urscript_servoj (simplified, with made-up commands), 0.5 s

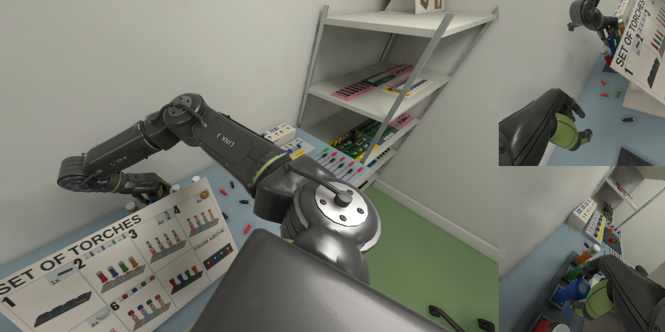R joints 94 19 -116 70 -89 104 -19, 522 -220 125, -1 -1 -100, -38 -92 2, 38, tips 15 19 124, 24 72 126, 6 71 125, -10 41 59, -22 40 54. L joints 98 49 -98 84 113 -55 -31, 557 196 231, 0 0 -100, -50 87 0, 13, tips 15 -27 124, 15 -66 125, 7 -44 74, -10 -40 66, -21 -39 60. Torso joints 471. Base. Head -59 44. Camera 68 -69 623, 37 -62 -70, -86 -51 0
right: servoj([1.6477, 0.3309, -2.0245, 1.2198, -1.5608, 1.8219, -0.3368])
right: rq_move(154)
right: set_thumb([0.015, 0.019, 0.124])
right: set_index([0.024, 0.072, 0.126])
right: set_middle([0.006, 0.071, 0.125])
right: set_ring([-0.010, 0.041, 0.059])
right: set_little([-0.022, 0.040, 0.054])
left: servoj([1.7027, 0.8527, -1.7088, 1.4724, 1.9733, -0.9617, -0.5375])
left: rq_move(221)
left: set_thumb([0.015, -0.027, 0.124])
left: set_index([0.015, -0.066, 0.125])
left: set_middle([0.007, -0.044, 0.074])
left: set_ring([-0.010, -0.040, 0.066])
left: set_little([-0.021, -0.039, 0.060])
set_torso([0.471])
set_base([0.000, 0.000, 0.0000])
set_head([-1.0308, 0.7690])

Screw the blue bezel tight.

right: servoj([1.7899, 0.5107, -2.1647, 1.7058, -1.9576, 1.4862, -0.8289])
right: rq_move(141)
right: set_thumb([0.015, 0.017, 0.124])
right: set_index([0.024, 0.076, 0.125])
right: set_middle([0.006, 0.075, 0.125])
right: set_ring([-0.010, 0.040, 0.065])
right: set_little([-0.022, 0.040, 0.057])
left: servoj([1.7035, 0.8519, -1.7084, 1.4714, 1.9737, -0.9630, -0.5374])
left: rq_move(222)
left: set_thumb([0.016, -0.027, 0.124])
set_base([0.000, 0.000, 0.0002])
set_head([-1.0290, 0.7689])
